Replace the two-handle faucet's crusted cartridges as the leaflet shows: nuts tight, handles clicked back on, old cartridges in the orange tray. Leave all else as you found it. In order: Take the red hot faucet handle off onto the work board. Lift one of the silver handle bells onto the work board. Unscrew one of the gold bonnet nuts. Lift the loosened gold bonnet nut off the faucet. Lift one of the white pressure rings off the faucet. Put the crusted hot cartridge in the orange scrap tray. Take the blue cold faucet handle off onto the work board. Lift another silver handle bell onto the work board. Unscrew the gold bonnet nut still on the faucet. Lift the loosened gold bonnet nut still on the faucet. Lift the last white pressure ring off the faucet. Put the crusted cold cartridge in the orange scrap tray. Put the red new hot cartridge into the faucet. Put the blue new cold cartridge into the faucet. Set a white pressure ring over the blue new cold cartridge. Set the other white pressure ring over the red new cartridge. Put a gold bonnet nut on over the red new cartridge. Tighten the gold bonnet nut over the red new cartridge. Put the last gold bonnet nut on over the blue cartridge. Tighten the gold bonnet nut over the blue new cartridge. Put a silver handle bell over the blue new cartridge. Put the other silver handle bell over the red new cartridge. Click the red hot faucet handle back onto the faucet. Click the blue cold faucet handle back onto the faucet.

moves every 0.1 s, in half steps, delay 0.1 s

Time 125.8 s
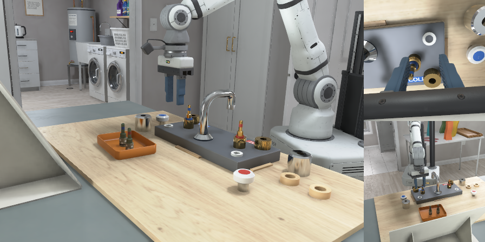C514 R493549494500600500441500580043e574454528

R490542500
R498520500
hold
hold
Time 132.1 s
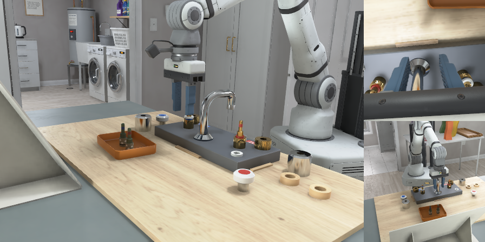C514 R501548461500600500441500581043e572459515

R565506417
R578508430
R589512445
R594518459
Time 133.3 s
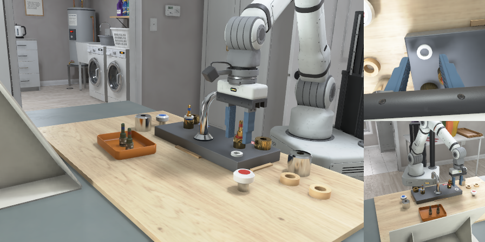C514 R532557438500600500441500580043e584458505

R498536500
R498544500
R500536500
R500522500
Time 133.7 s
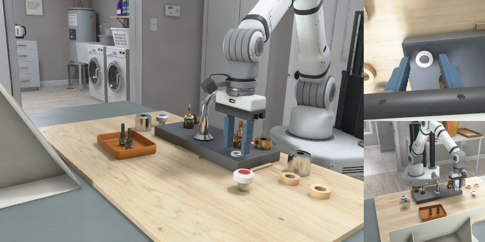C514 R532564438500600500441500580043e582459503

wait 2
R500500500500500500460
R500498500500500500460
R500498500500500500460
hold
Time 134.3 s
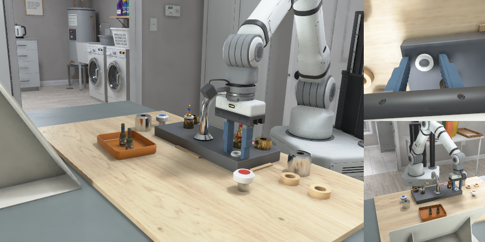C514 R532566438500600500441500580042e581460502

R502500500500500500467
hold
hold
hold
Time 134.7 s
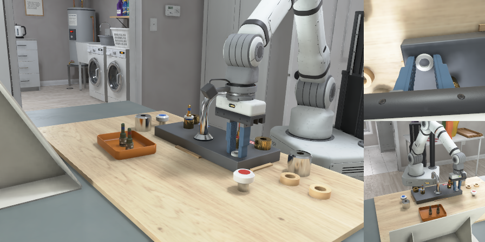C514 R532565438500600500441500580026e581460502

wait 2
R500470502
R499436504
R503410513
R507408524
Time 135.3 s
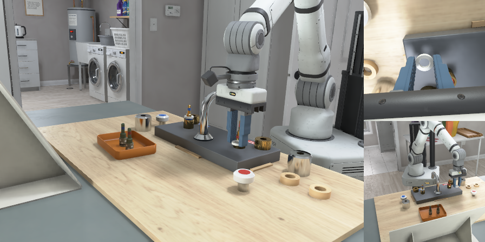C514 R532559438500600500441500580026e583458504

R512430544
R515458557
R514490553
R509510539
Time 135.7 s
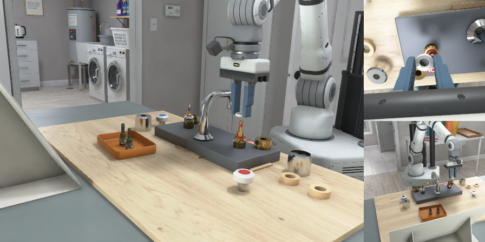C514 R534544448500600500441500580026e589452514

R506514520
R503506507
hold
hold
R498520500
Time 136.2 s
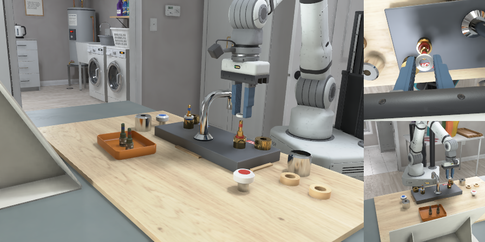C514 R535546452500600500441500580026e591450517

R499538498
R499544498
R500540500
R500534500
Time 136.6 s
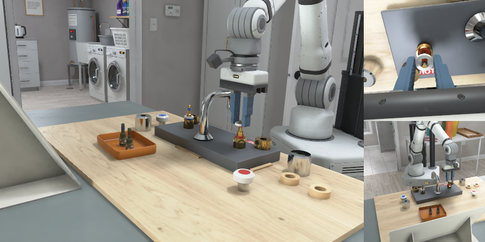C514 R535552452500600500441500580026e589452515

R500530500
R500518500
hold
hold
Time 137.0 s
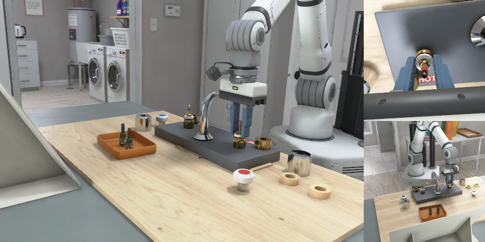C514 R535558452500600500441500580026e588453513

R500502500500500500517
hold
hold
hold
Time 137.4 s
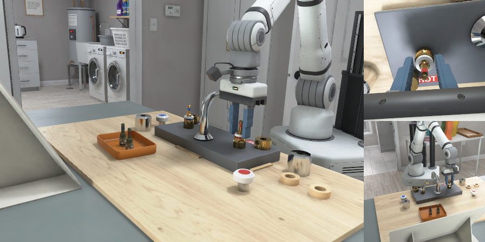C514 R535558452500600500441500580032e588453513

hold
hold
R500486500500500500513
R502464500
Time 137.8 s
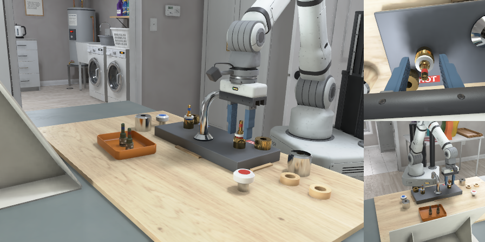C514 R535558452500600500441500580047e588453513

R508446500
R518440500
R533452502
R547474501
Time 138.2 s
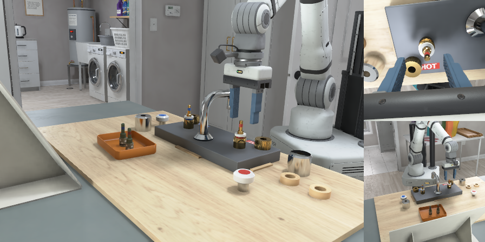C514 R538547452500600500441500580056e591451517

R553504500
R549532501
R534544502
R518546500
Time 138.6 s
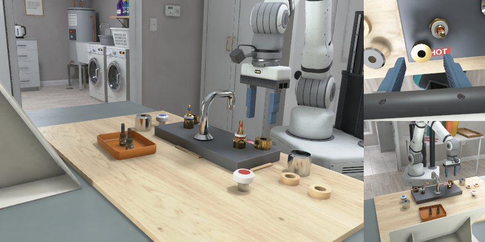C514 R548549452500600500441500580056e596449520

R508536500
R502518500
hold
hold
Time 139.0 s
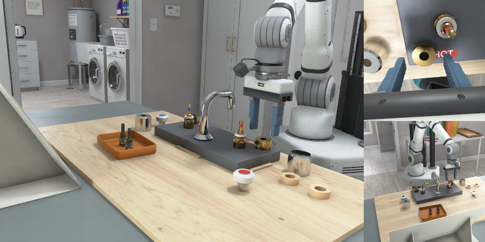C514 R550555452500600500441500580056e596449518

R500518500
R500536500
R500544500
R500536500
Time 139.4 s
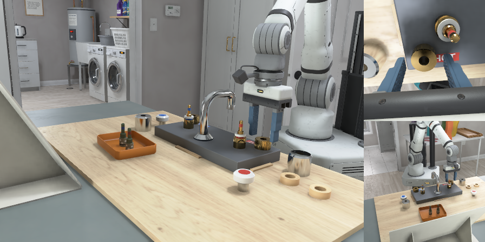C514 R550561452500600500441500580056e595450516

R500522500
hold
hold
R500498500500500500460
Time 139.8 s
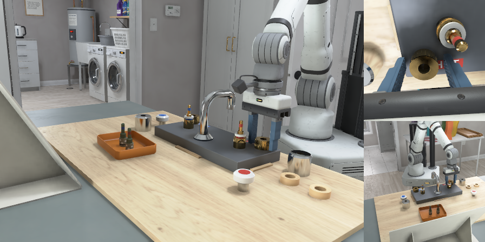C514 R550565452500600500441500580056e593451514

R500498500500500500460
R500500500500500500460
R500500500500500500460
R500500500500500500461
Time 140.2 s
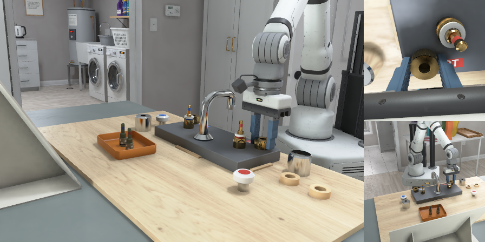C514 R550564452500600500441500580039e593451514

hold
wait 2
R500486500500486500500
R500470500500470500500
R500454500498464500500
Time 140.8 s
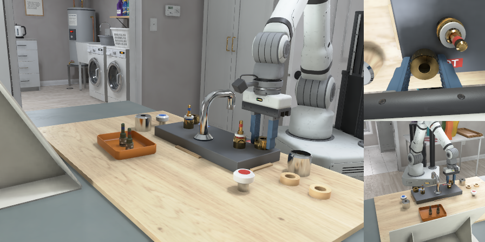C514 R550564452500600500438500578039e593451514

R498446500500464500500
R492440500500464500500
R487442501500462500500
R481446502500462500500
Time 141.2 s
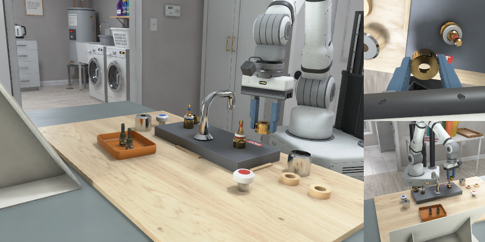C514 R549553452500600500419500558039e596449519

R475456500500464500500
R467472500500464500500
R461484501500464500500
R459494499500464500500
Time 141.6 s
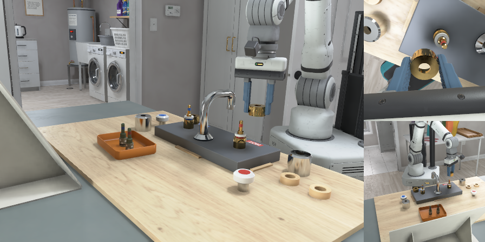C514 R544543452500600500406500534039e596448521

R463502499500464500500
R473508500500464500500
R485512501500466500500
R494508501500478500500
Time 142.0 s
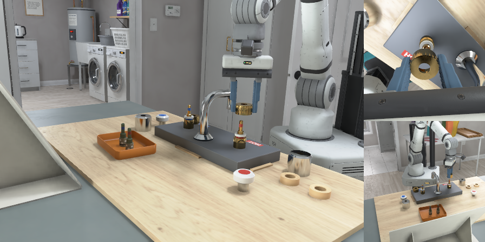C514 R536543452500600500400500507039e592450518

hold
R500500500
hold
R502502500
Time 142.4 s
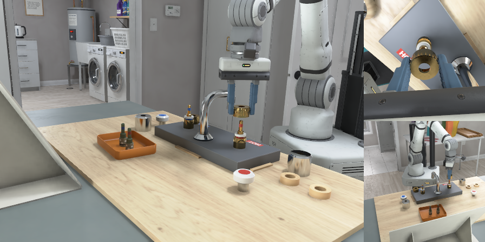C514 R535545452500600500400500498039e591450518

R502516499
R500532498
R499540498
R500540500
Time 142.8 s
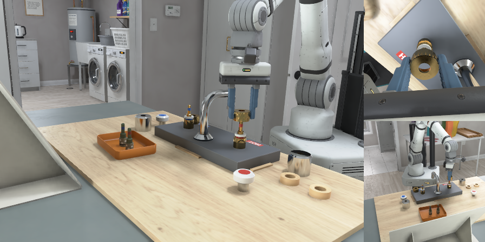C514 R535548452500600500400500498039e590451516

R502536500
R500532500
R500528500
R500522500
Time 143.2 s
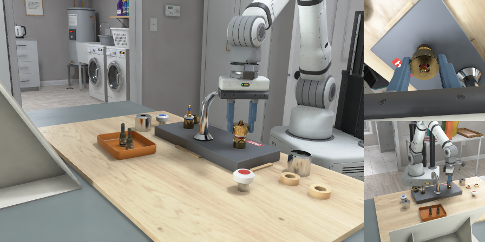C514 R535556452500600500400500498039e588452514

R500512500
hold
hold
R499502498500546502500
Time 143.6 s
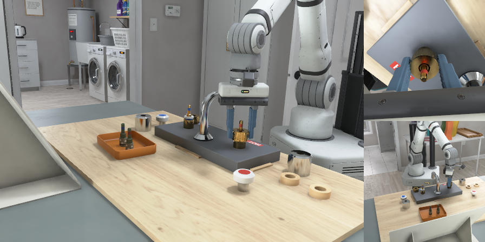C514 R536559452500600500400500498039e587453513

R499502498500590502500
R499502498500608502500
R499502498500610502500
R499502498502610500500
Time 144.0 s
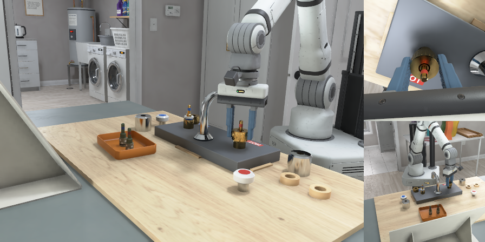C514 R535559452500600500412500547039e587453513

R500502498502610500500
R500502498502612500500
R500502498502612500500
R500502498502610500500
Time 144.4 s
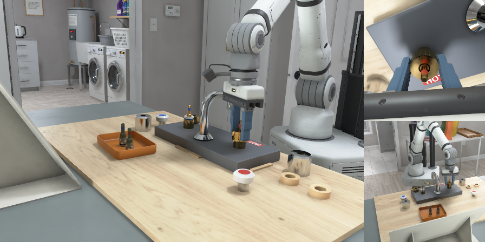C514 R535559452500600499474501597039e587453513

R500502498502610500500
R501502496504610501500
R501502496504612501500
R501502496502612500500
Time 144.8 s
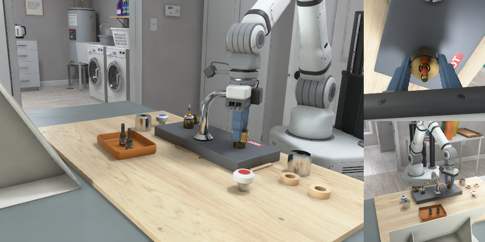C514 R535560452500600499552501586039e587453513

R499502496502610499500
R499502496502610499500
R499502496500610500500
R499502496500610500500
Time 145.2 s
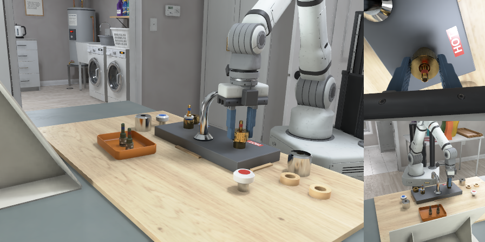C514 R535560452500600500598500521039e587453513

R499502496500604500510
R499502496500566500500
R499502496500526498500
hold
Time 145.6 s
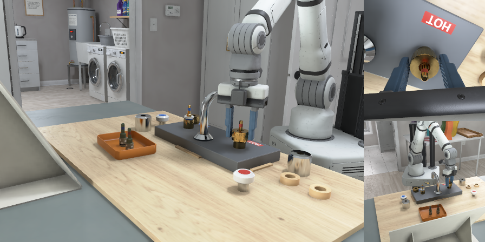C514 R535560452500600500590500455048e587453513

R500498500500492500500
R500500500500454500500
R500500500500412500500
R500500500500392500500
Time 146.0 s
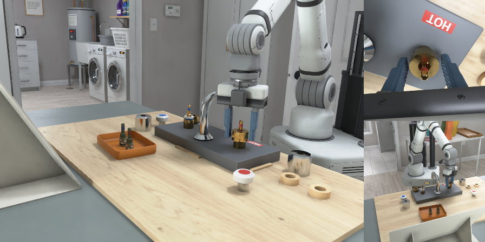C514 R535560452500600500594500466049e587453513

R500498500498388500500
R500498500498388500500
R500500502498388500500
R500500500500388500500
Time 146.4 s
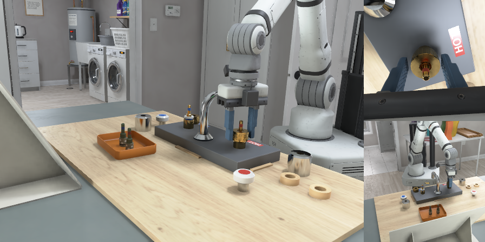C514 R535560452500600500589500545049e587453513

R500500500500388500500
R500500500498388500500
R500500500498388500500
R500498500500388500500
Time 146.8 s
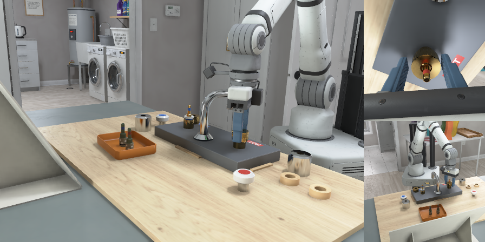C514 R535560452500600500527500596049e587453513

R502500500500388500500
R500500500500388500500
R500500500500388500500
R500500500500388500500
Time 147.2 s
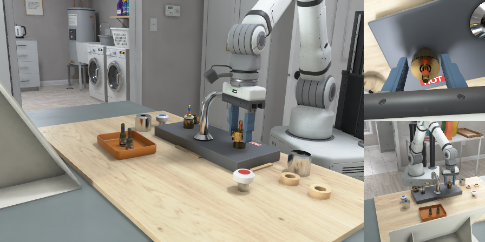C514 R535560452500600500447500585049e587453513

R500500500500388498500
R500498500499388498500
R500498500498388500500
R500498502498386501500
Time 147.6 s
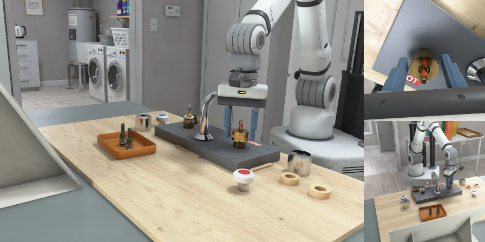C514 R535560452500600500402500518049e587453513

R500500500500386500500
R500500500500388500500
R500500500500388500500
R502500500498388500500
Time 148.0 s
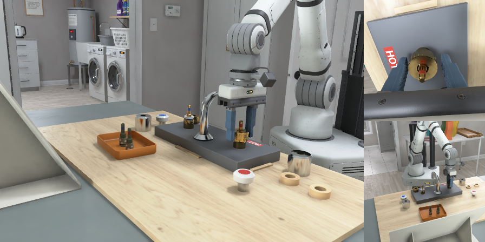C514 R535560452500600500415500447049e587453513

R500500500498388500500
R500500500498388500500
R500498500500388500500
R500500500500388500500
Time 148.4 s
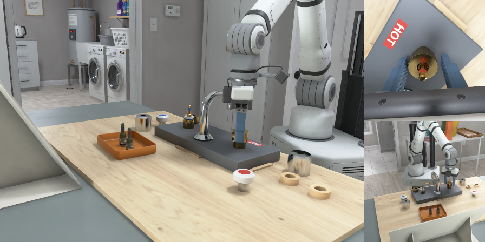C514 R535560452500600500492500400049e587453513

R500500500498396500500
R500500500498434500500
R500498500500476500500
hold
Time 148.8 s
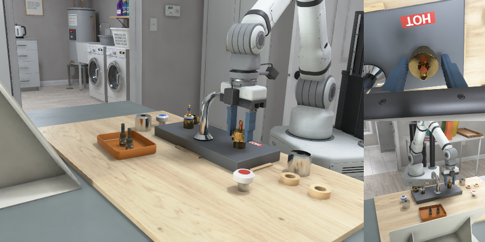C514 R535560452500600500558500418049e587453513

R500500500500500500460
R500500500500500500460
R500500500500500500460
R500500500500500500460
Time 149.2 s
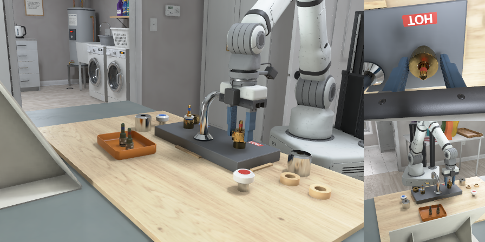C514 R535560452500600500559500420042e587453513

R502500499500500500490
R502500499500500500490
R502500499500500500490
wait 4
R502500499500548500500
R502500499500594500500
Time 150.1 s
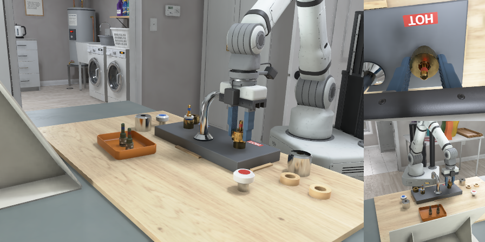C514 R535560452500600500557500418039e587453513

R502500499500612500500
R502500499502612500500
R503500497502614500500
R503500497502614500500
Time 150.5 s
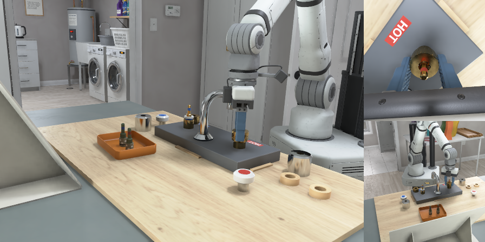C514 R535560452500600500479500402039e587453513

R503500497502614500500
R501500494502614500500
R501500494500614500500
R501500494500614500500
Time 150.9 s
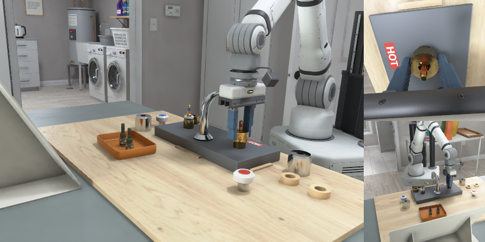C514 R535560453499600500414500450039e587453513

R499500494500614500500
R499500494500614500500
R497500493500614500500
R497500493500614500500
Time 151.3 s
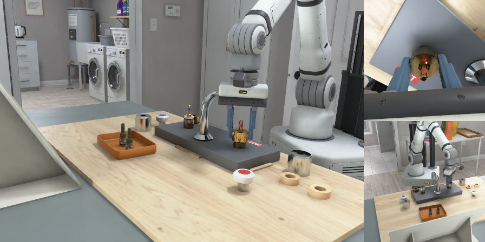C514 R536560453500600500405500530039e587453513

R497500493500614502500
R496500493500614502500
R495500495501614502500
R495500495501614502500
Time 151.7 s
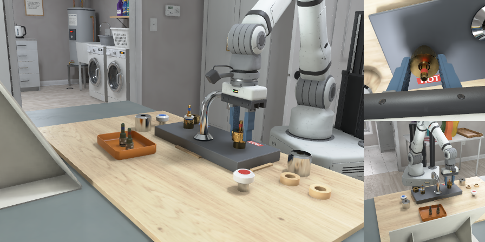C514 R536560452500600500458500591039e587453513

R495500497501614502500
R495500497502614500500
R495500497502614500500
R494500499502614500500
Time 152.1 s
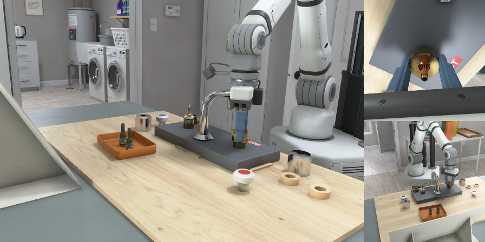C514 R536560452500600499539500592039e587453513

R496500499504614501500
R496500499504614501500
R496500499502614500500
R498500501502614500500
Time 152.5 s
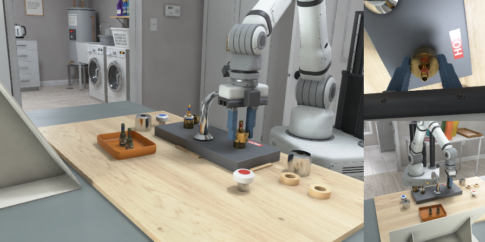C514 R536560452500600500594500533039e587453513

R498500501502614500500
R498500501502606499510
R500500500502566499500
R500500500500524500500
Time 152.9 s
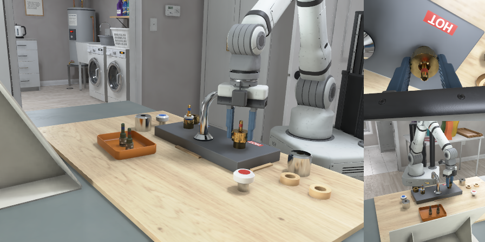C514 R535560452500600500590500457039e587453513

R500500500500504500500
R500498502500492500500
R500500500500454500500
R500500500500412500500
